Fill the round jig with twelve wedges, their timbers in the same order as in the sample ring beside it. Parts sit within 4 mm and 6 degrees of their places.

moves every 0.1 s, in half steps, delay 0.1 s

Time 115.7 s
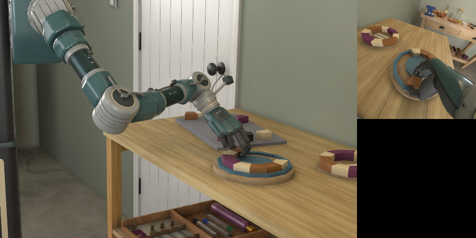C515 R547635663535591520550499413040t514519624i523574625m506574625r490541558l478542553e461595613

Rr500500503
Rr500500502l500499502
Rr500500502l500500502
Rr500500502
Rr500500502
Rr500500502
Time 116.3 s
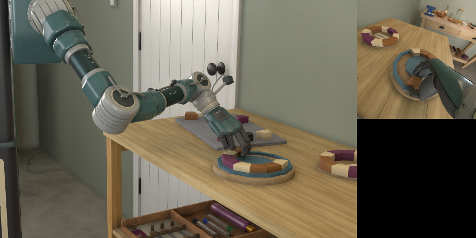C515 R547635663535591520550499413041t514519624i524574625m506575625r490540564l478540559e461595613

R498494502t501499500i500501500r500500502
R498488502l501499501
R498478502
R498468502
R499462516500500498500
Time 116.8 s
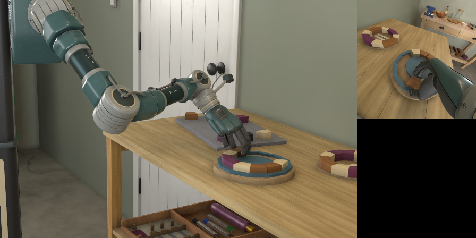C515 R547633663535591520550499413042t515518624i524575625m506575625r490540566l479539560e462595613

R500458539
R502462570500498498500
R503470597500496498500e540512565
R503480613501496496500e541514580
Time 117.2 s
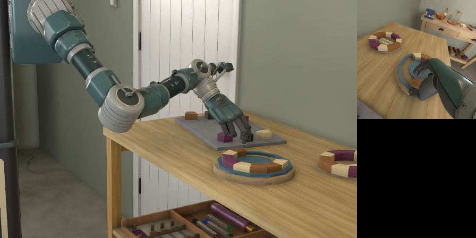C515 R547625670536591520550499414042t515518624i524575625m506575625r490540566l479539560e465595618

R505486617503498496500e539514588
R503492615503498496500
R503494615
R503496615503496496500
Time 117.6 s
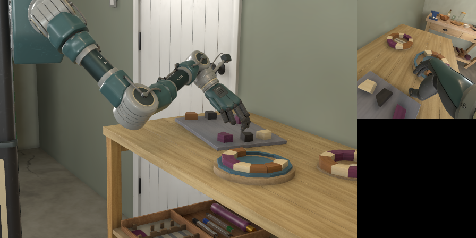C515 R548622693538590522552499415042t515518624i524575625m506575625r490540566l479539560e473598635

R505498617e524498595
R505500615503496496500e522492594
R505500615e517488597
R503504615503498496500e510488600
